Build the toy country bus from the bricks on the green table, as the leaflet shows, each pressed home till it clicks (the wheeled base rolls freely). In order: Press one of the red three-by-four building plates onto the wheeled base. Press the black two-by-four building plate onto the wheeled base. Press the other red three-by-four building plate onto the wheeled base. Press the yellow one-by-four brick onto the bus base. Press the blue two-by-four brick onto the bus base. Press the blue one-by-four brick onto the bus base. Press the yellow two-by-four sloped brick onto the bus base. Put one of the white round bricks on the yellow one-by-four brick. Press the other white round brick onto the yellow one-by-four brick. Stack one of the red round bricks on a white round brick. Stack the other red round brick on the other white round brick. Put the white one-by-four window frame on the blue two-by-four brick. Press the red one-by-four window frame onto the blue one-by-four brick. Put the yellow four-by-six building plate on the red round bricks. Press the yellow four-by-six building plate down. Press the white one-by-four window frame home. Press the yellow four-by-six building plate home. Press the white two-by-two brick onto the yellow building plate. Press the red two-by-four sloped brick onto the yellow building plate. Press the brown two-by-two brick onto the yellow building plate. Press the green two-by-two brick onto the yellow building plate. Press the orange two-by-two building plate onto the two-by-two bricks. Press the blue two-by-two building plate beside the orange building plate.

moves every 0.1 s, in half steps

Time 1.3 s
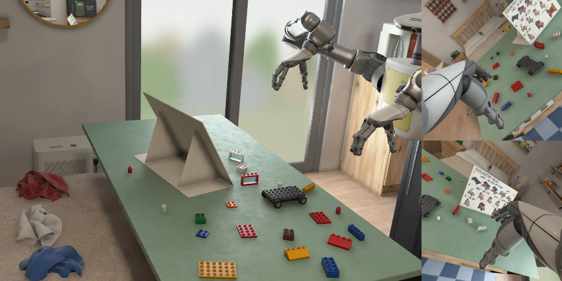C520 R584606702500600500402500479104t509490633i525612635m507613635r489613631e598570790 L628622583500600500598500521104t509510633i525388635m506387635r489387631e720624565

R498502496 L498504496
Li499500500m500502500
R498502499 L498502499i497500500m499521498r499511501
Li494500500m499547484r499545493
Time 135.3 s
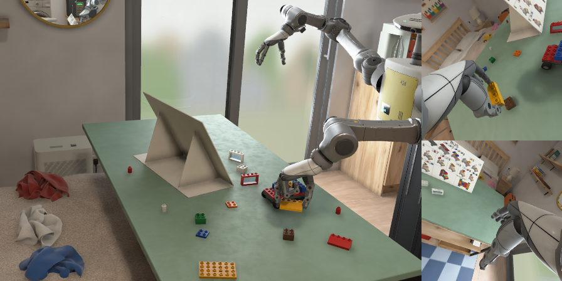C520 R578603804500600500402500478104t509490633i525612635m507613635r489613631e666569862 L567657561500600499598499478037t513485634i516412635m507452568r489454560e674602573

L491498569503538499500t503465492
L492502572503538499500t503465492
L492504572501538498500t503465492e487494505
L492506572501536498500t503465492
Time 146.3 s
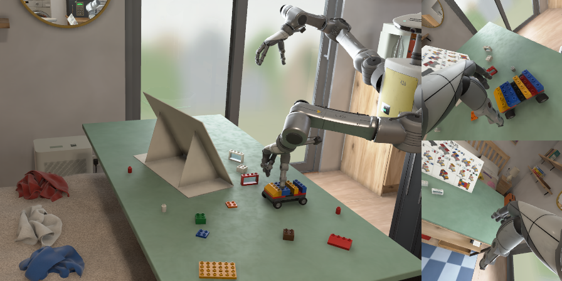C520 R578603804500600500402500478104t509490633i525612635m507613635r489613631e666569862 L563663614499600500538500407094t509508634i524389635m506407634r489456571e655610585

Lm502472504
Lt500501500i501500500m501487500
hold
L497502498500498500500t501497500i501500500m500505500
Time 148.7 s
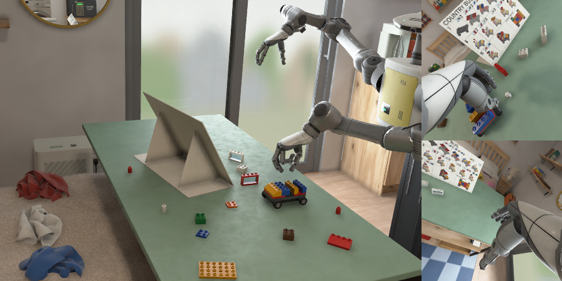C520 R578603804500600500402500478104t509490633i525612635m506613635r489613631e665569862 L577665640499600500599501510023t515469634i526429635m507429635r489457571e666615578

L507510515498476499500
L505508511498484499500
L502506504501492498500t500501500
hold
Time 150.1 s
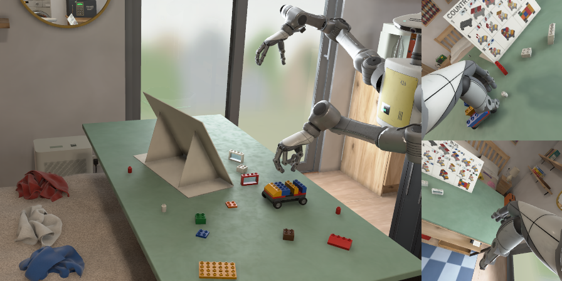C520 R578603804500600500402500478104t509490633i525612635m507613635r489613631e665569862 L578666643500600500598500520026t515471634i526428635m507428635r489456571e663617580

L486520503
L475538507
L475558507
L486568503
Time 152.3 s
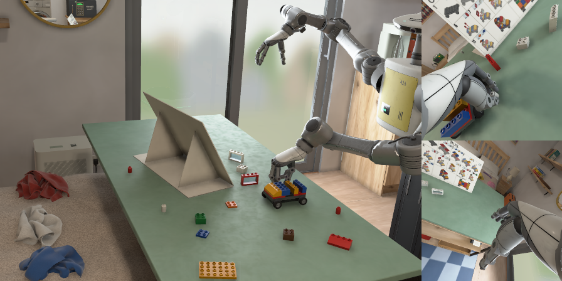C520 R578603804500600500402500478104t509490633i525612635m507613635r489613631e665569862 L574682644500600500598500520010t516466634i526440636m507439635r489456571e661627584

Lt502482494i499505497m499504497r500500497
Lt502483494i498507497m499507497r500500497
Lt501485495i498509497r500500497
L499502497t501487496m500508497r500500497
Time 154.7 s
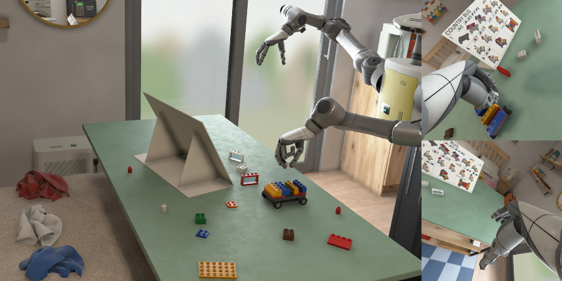C520 R578603804500600500402500478104t509490633i525612635m506613635r489613631e665569862 L577659633498600499599502490006t517461634i526440635m507438635r489454560e673608574

L519514416502538501500t499486495
L517520422502534501500t499486495
L513520439501528503500t499486495
L508524460500518500500t499486495
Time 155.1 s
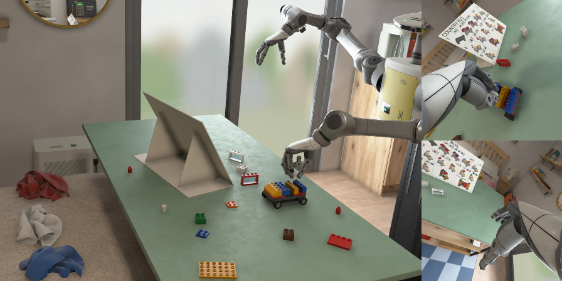C520 R578603804500600500402500478104t509490633i525612635m506613635r489613631e666568862 L581661618496600500594504465006t517461634i526440635m507438635r489454560e684602569

L503522478500510500500t499486495
Lt499486495
L499504494t499487495
Lt499487495
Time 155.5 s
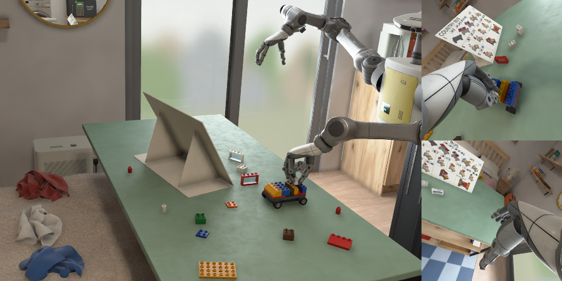C520 R578603804500600500402500478104t509490633i525612635m506613635r489613631e666568862 L581664615496600500592504461006t517461634i526440635m507438635r489454560e685602568

Lt499486495
Lt499486495
Lt499486496i498507497
Lt499486496
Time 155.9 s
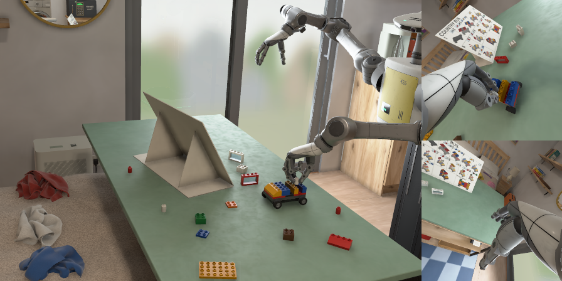C520 R578603804500600500402500478104t509490633i525612635m507613635r489613631e666568862 L581664615496600500592504461006t517462634i526441635m507439635r489454560e685602568

Lt499486495
Lt499486495
Lt499486495
Lt499486495
Lt499486495
Lt499487495
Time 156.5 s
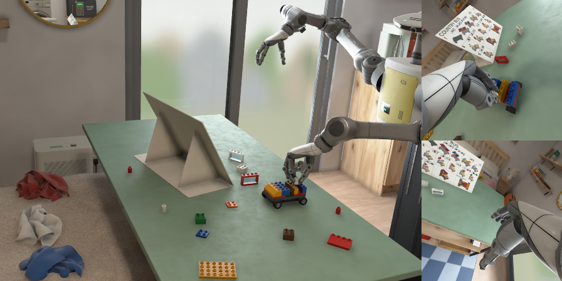C520 R578603804500600500402500478104t509490633i525612635m506613635r489613631e666568862 L581664615496600500592504461006t517462634i526440635m507438635r489454560e685602568

Lt499487495
L498508496t499486495
L498514496501502498500t498486495
L498516496t498486495
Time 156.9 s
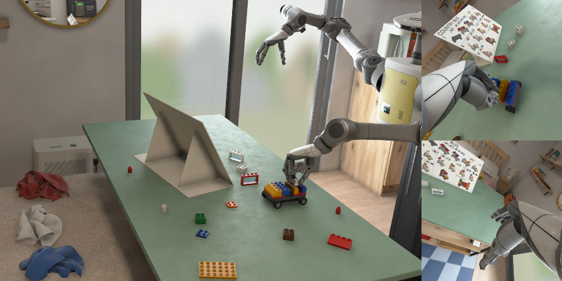C520 R578603804500600500402500478104t509490633i525612635m507613635r489613631e666568862 L581665615496600500592504461006t517462633i526441635m507439635r489454560e685603568

L497514498t498486495
L498510496t498486495
L498508496t498486495
Lt498487495
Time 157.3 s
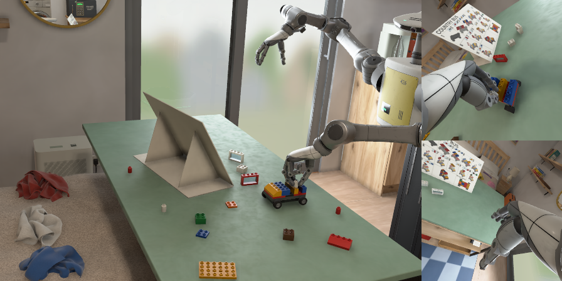C520 R578603804500600500402500478104t509490633i525612635m507613635r489613631e666568862 L581666615496600500592503460006t517462633i526441635m507439635r489454560e685603569

L499506497t498487495
Lt498487496
Lt498486496
L497504498t498486496
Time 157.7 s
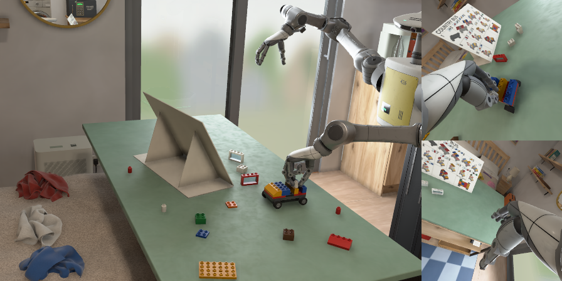C520 R578603804500600500402500478104t509490633i525612635m507613635r489613631e666568862 L581667615496600500592503460006t517462634i526441635m507439635r489454560e685604569

Lt498486495
Lt498486495
L499506497t498486495
L499508497t498486495
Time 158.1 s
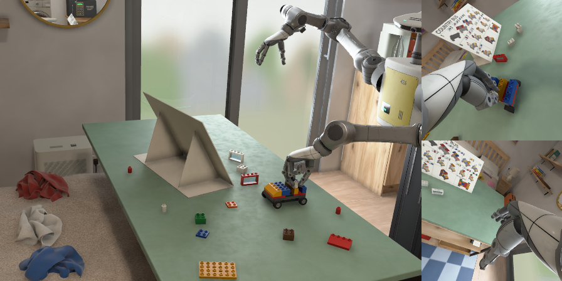C520 R578603804500600500402500478104t509490633i525612635m506613635r489613631e666568862 L581667615496600500592503460006t517462633i526441635m507439635r489454560e685604569

L498512496t498486495
L498514496t498487495
L499516497t498487495
L499516497t498486496
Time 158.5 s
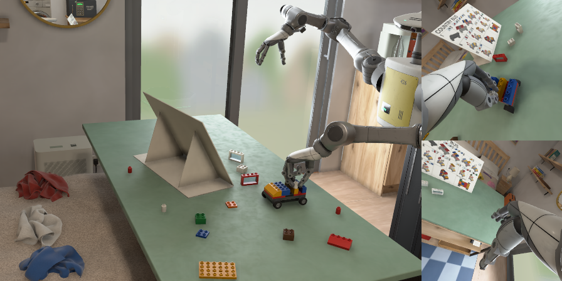C520 R578603804500600500402500478104t509490633i525612635m506613635r489613631e665568862 L581667615496600500592504460006t517462633i526441635m506439634r489454560e685604569

Lt498486496i498506498
Lt498486496
Lt498486495
L498514496t498486495
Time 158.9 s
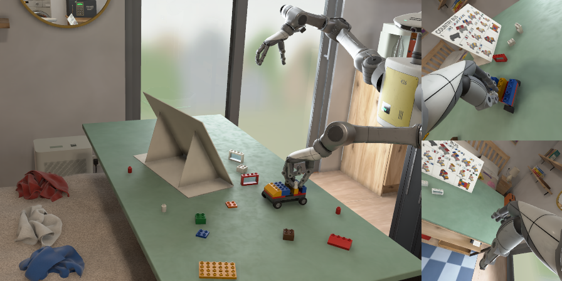C520 R578603804500600500402500478104t509490633i525612635m507613635r489613631e665568862 L581667615496600500592504460006t517462634i526441635m506439634r489454560e685604569

L498510496t497486495
L499508497t497486496
Lt497486496
L499508497500500500500t497486495
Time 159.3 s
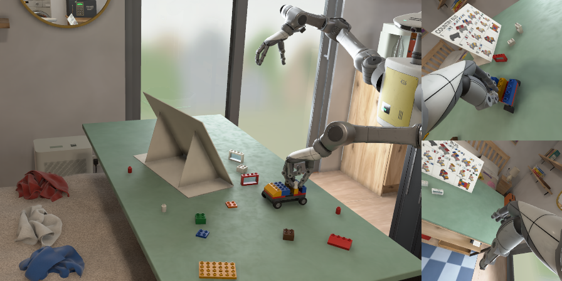C520 R578603804500600500402500478104t509490633i525612635m507613635r489613631e665568862 L581667615496600500592504460006t517462634i526441635m506439635r489454560e685604569

Lt497486495
Lt497486495
Lt497486495
Lt497486495
Lt498493498i499503499m500504498
L499506497t500500501i500500501m500501500
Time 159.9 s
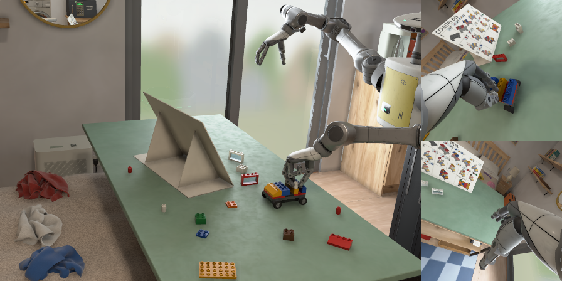C520 R578603804500600500402500478104t509490633i525612635m507613635r489613631e665568862 L581667615496600500592504460007t516463634i526441635m506439635r489454560e685604569

Lt500501500i500499500m500499500
L498506496
Lt500500499i500498499m500499499
Lt500501500m500498500
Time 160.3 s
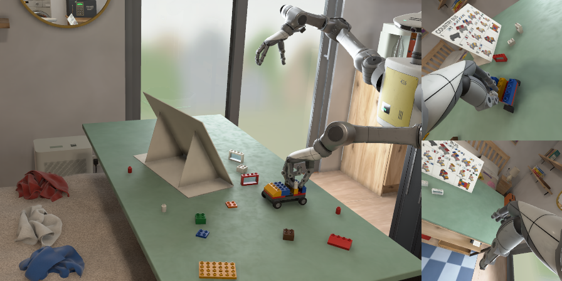C520 R578603804500600500402500478104t509490633i525612635m506613635r489613631e665568862 L581667615496600500592504460010t516464634i526439635m506437634r489454560e685604569

L499492497t499505500i500494500m500494500
L499470497t499508500i501487500m500490500r500502505
L493454483500498500500t499506500i500489500m500492500r500501506
L482450456499496497500t500502501i499495501m500497501r500501506
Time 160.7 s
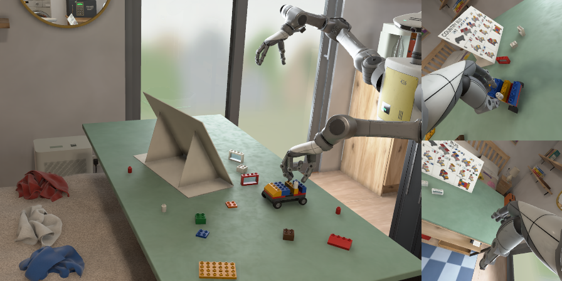C520 R578603804500600500402500478104t509490633i525612635m506613635r489613631e666568862 L581660613496600500592504461028t515471634i526427635m506427635r489455566e686601568

L470460428499494497500r500501506
L464480407501492498500
L461500398501492498500i500501500
L461510395499492497500r500500501e480494508
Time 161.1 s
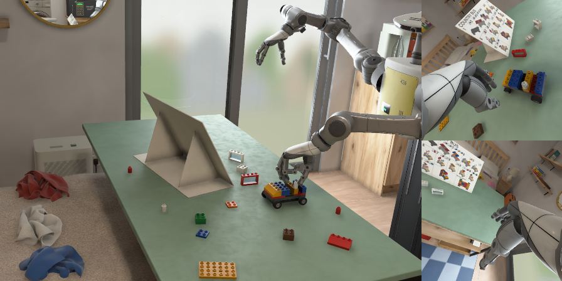C520 R578603803500600500402500478104t509490633i525612635m507613635r489613631e666568862 L573656594498600501594502466027t515471635i525428636m506428635r489456571e684599569

L461514398498492499500
L462514401498492499500
L467516411498492499500
L471516426498492499500
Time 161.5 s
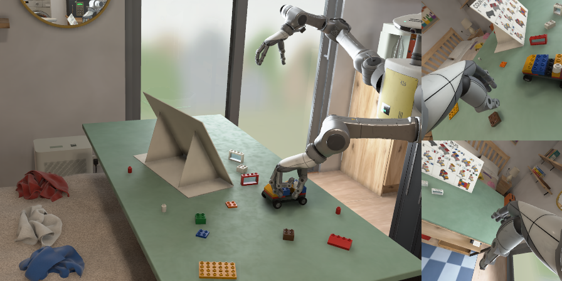C520 R578603804500600500402500478104t509490633i525612635m507613635r489613631e665569862 L566659575499600501596501472026t515471635i525428636m506428635r489456571e677601572

L481514450
L490506476
hold
hold
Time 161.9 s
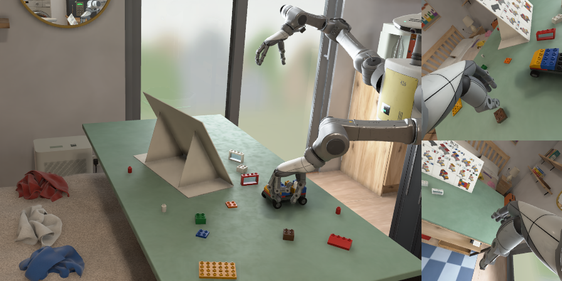C520 R578603804500600500402500478104t509490633i525612635m507613635r489613631e666569862 L565659570499600500596501473026t515471635i525428636m506428635r489456571e674602573

hold
hold
hold
L496506495
hold
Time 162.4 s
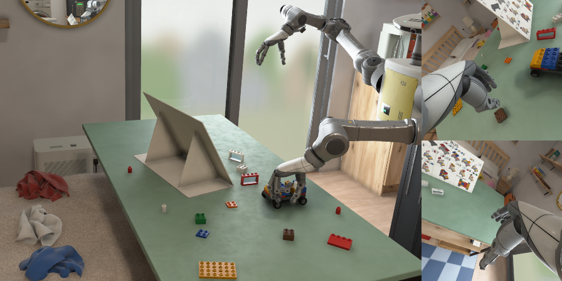C520 R578603804500600500402500478104t509490633i525612635m507613635r489613631e665569862 L565660570499600500596501473026t515471635i525428636m506428635r489456571e674603573

hold
hold
B503502497
B510509487
B521517473
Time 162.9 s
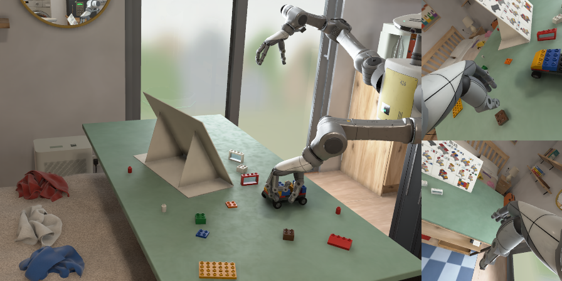C520 R579603804500600500402500479104t509490633i525612635m507613635r489613631e666569861 L563659571499600500596501472026t515471635i525428636m506428635r489456571e670603572

B531525460
B539532451
B543536445
B546537441
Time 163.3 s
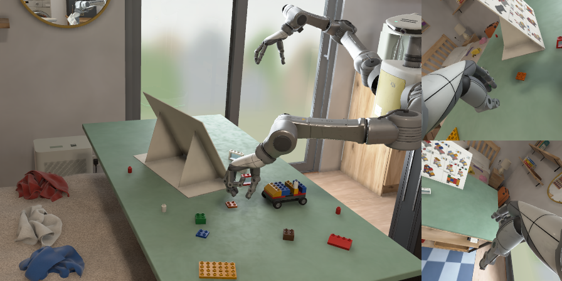C520 R577603807500600500400500492104t509490633i525612635m507613635r489613631e671570853 L532660578499600501592501460026t515471635i525428636m506428635r489456571e634604567

B547538443
B544535446
B537529452
L489504503 B528521464
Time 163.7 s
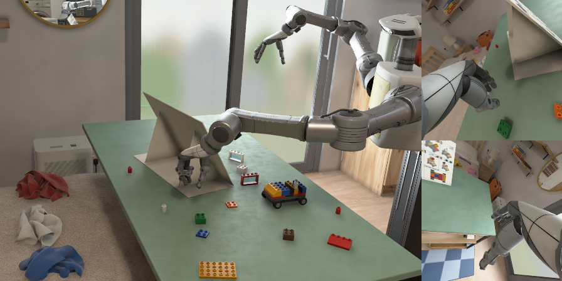C520 R577603811501600500400501508104t509490633i525612635m506613635r489613631e675571842 L495660593499600501584501445026t515470635i525428636m506428635r489456571e593604567

B517513477
hold
hold
hold
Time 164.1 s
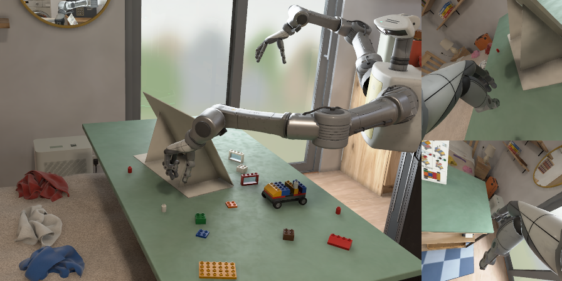C520 R579603813500600500401500514104t509490633i525612635m507613635r489613631e678570839 L485659599499600500581501441026t515470635i525428636m506428635r489456571e584604567

hold
hold
hold
hold
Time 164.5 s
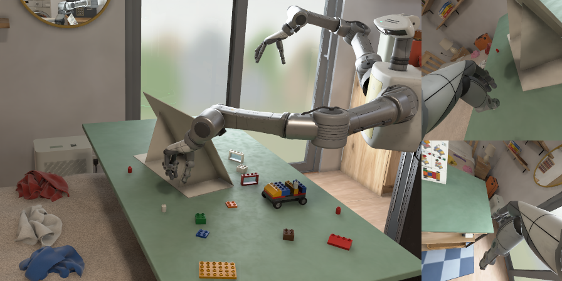C520 R578603814501600500401501514104t509490633i525612635m507613635r489613631e677571839 L484660600499600500581501441026t515470635i525428636m506428635r489456571e584604568

hold
hold
hold
R494504499 L494506499
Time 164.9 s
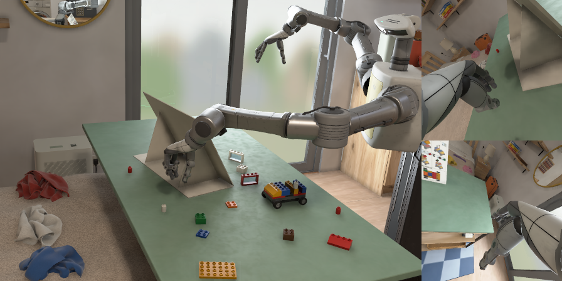C520 R578603814500600500401500514104t509490633i525612635m507613635r489613631e677571839 L484660600499600500581501441026t515470635i525428636m506428635r489456571e584604568

L491502494
L478496482498498500500
L461488465498496500500
L449482450498494500500
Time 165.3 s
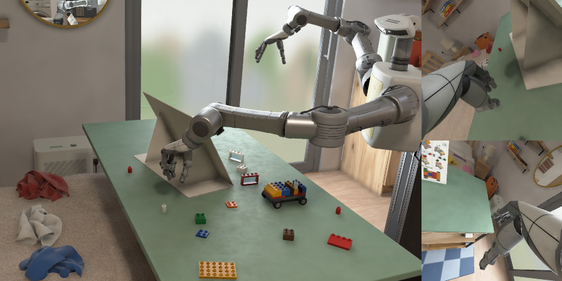C520 R578603813500600500401500514104t509490633i525612635m507613635r489613631e677571839 L481658596499600500581500442026t515470635i525428636m506428635r489456571e582604570

R496502501 L446480443498494500500
L454482447500494500500
L465488460
L475494475
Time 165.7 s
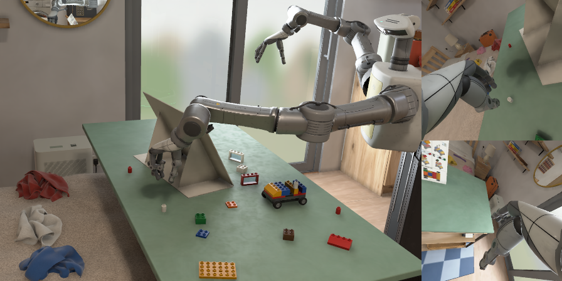C520 R578603813500600500401500514104t509490633i525612635m507613635r489613631e677571839 L474654587500600500583500445026t515470635i525428636m506428635r489456571e575604579

hold
hold
hold
hold
hold
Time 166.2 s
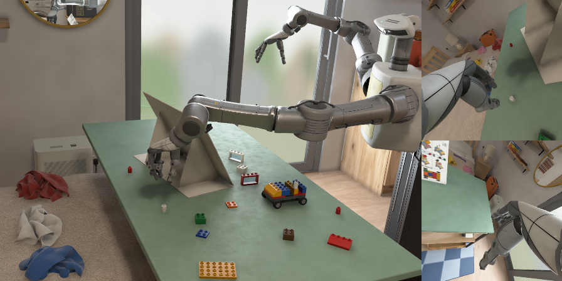C520 R578603813500600500401500514104t509490633i525612635m507613635r489613631e677571839 L473654586499600500584500445026t515470635i525428636m506428635r489456571e574604581

L489502495
hold
L490502498
hold
hold
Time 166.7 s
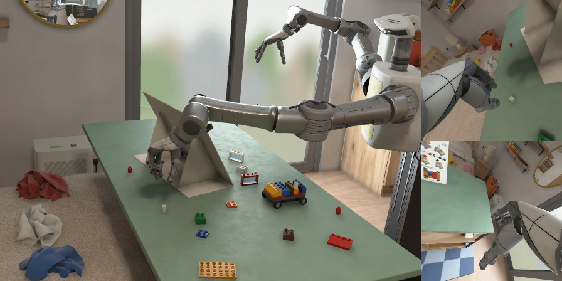C520 R578603813500600500401500514104t509490633i525612635m507613635r489613631e677571839 L473653586499600499584500445026t515470635i525428636m506428635r489456571e574604580

hold
B504495500
B511483500
B519471500
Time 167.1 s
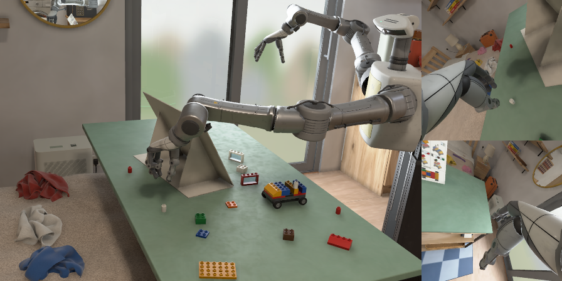C520 R576602816500600501401500514104t509490633i525612635m507613635r489613631e676571842 L471654589499600500584501445026t515470635i525428636m506428635r489456571e573604583

B523465500
L484500504 B521468500
B515477500
hold
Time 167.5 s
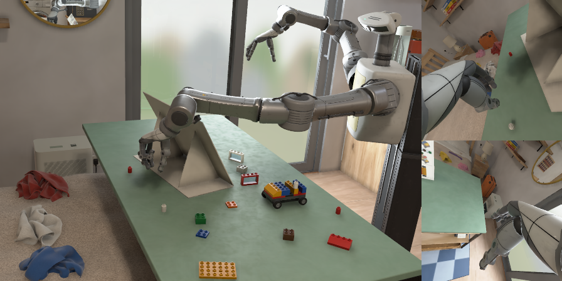C520 R569605832501600499401501514104t509490633i525612635m506613635r489613631e669571856 L464653604500600499584499445026t515470635i525428636m506428635r489456571e566604597

hold
hold
hold
hold
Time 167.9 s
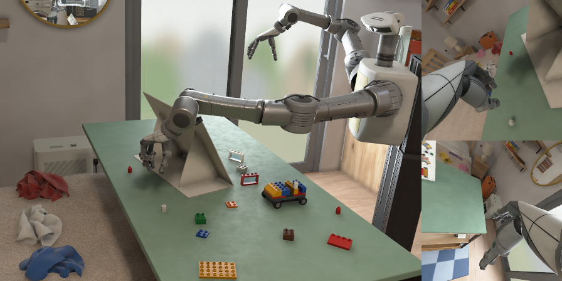C520 R570603830500600500401500514104t509490633i525612635m507613635r489613631e669571856 L465654602499600500584500445026t515470635i525428636m506428635r489456571e566604597

L484504504
L488502497
hold
hold
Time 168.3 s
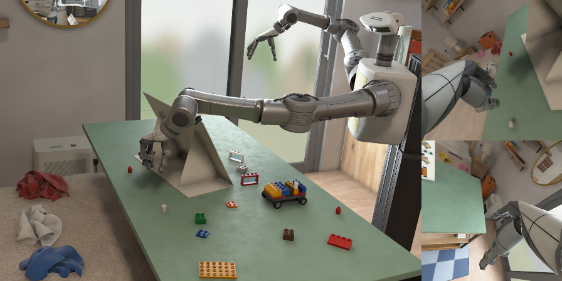C520 R570603831500600500401500514104t509490633i525612635m507613635r489613631e669571857 L465653603499600499584500445026t515470635i525428636m506428635r489456571e566604597

hold
R494504500 L489504495
L496504476
Re542482490 L517504434e551476428
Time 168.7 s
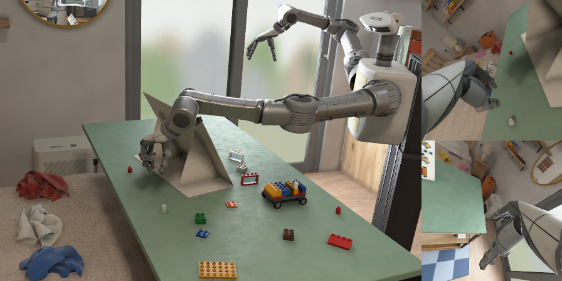C520 R570604831500600500401500514104t509490633i525612635m507613635r489613631e669571857 L466654600499600500584500445026t515470635i525428636m506428635r489456571e567604597

L534504397e565466415
R499500498 L535502404e566468420
L516502446
L496502484
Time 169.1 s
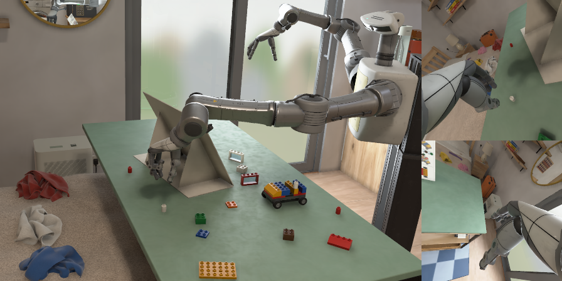C520 R570603830500600500401500514104t509490633i525612635m507613635r489613631e669570857 L473653585499600500584501445026t515470635i525428636m506428635r489456571e572601589

hold
L488502497
hold
hold
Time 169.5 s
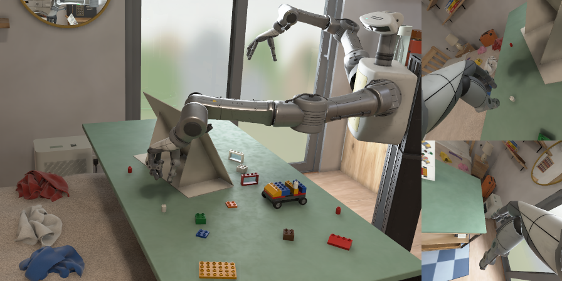C520 R570603830500600500401500514104t509490633i525612635m507613635r489613631e669570857 L473654585499600500584500445026t515470635i525428636m506428635r489456571e572601589

L491502494
hold
L491502496
hold
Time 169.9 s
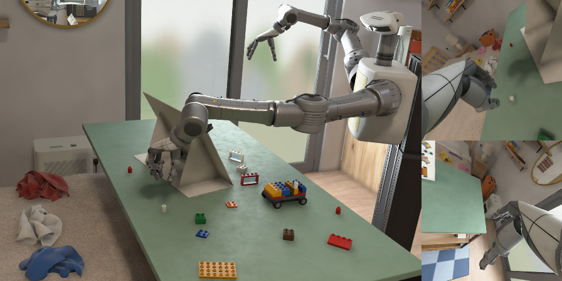C520 R570603830500600500401500514104t509490633i525612635m507613635r489613631e669570857 L473653585499600500584500445026t515470635i525428636m506428635r489456571e573601589

hold
hold
B499502496
B494507484
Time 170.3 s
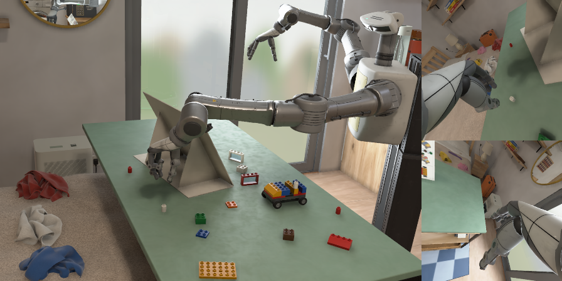C520 R571604831500600500401500515104t509490633i525612635m507613635r489613631e670570856 L472653587500600500583500444026t515470635i525428636m506428635r489456571e572601588

B487515466
B482523450
B479527442
B478528440
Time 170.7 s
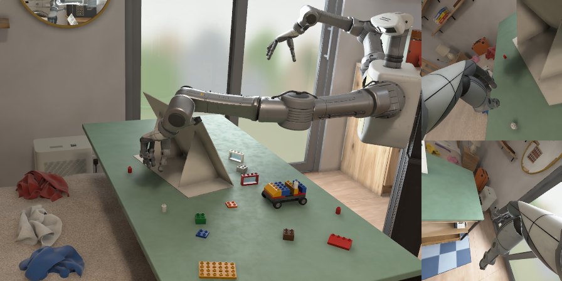C520 R598603834500600500404500529104t509490633i525612635m507613635r489613631e696570846 L464653607499600500574500433026t515470635i525428636m506428635r489456571e564601593

B481525446
B487519457
B494511474
hold
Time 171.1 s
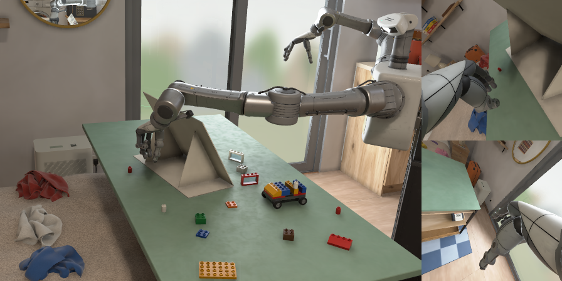C520 R615604836500600499408500539104t509490633i525612635m506613635r489613631e719570834 L459653624500600499567500426026t515470635i525428636m506428635r489456571e557601599

hold
hold
hold
hold
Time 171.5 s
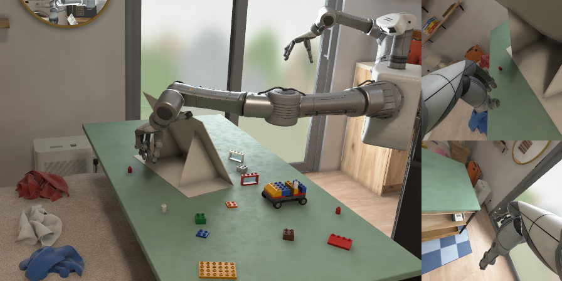C520 R615603835500600500408500539104t509490633i525612635m507613635r489613631e719569833 L458653622499600500567500426026t515470635i525428636m506428635r489456571e557601597

L492502498
hold
hold
R496500498 L494504490
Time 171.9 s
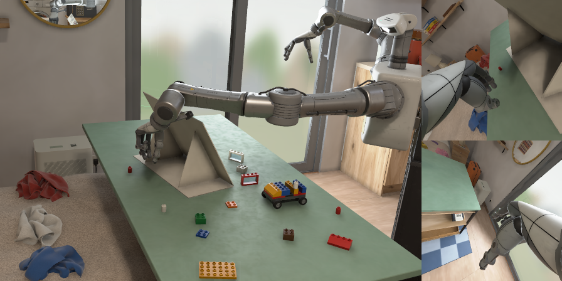C520 R615603835500600500408500539104t509490633i525612635m507613635r489613631e719569834 L459653622499600500567500426026t515470635i525428636m506428635r489456571e557601597

L502506474500496500500
L510508452500492500500
L519512428502488498500
R494502496 L527516410502484498500
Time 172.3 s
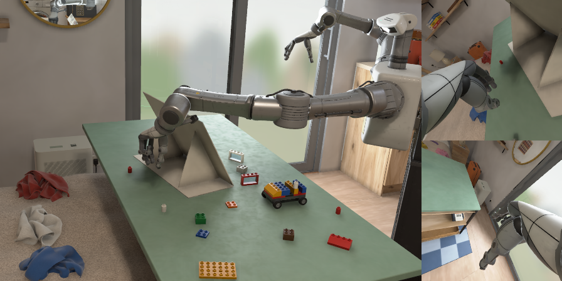C520 R615603835500600500408500539104t509490633i525612635m507613635r489613631e719569834 L463654613500600500571500429026t515470635i525428636m506428635r489456571e562600589

L531522400500482500500
L533528398500482500500
L529536408502482498500
L521542422502484498500
